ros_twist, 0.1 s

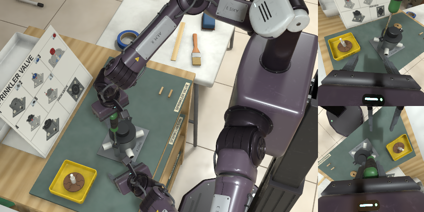R 490 118 254, 0 0 -100, 50 87 0, 29. L 422 218 130, 63 -43 -65, -57 -82 0, 76. Base. Camera 91 801 1434, 19 -55 -81, -94 -35 1

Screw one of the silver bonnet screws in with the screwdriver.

right_twist: {linear: {x: -0.004, y: 0.002, z: -0.007}, angular: {x: 0.00, y: -0.04, z: -1.72}}
right_gripper: {position: 0.000}
left_twist: {linear: {x: 0.000, y: 0.000, z: 0.000}, angular: {x: 0.00, y: 0.00, z: 0.00}}
left_gripper: {position: 0.076}
cmd_vel: {linear: {x: 0.000, y: 0.000}, angular: {z: 0.00}}
